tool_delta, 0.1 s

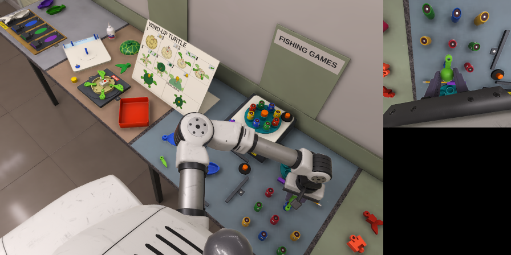R 359 926 376, 0 100 1, -92 0 39, 29. Base. Camera 1036, 1 81 59, 100 -1 0

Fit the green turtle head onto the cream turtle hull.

R500500500500500500491 B500503500
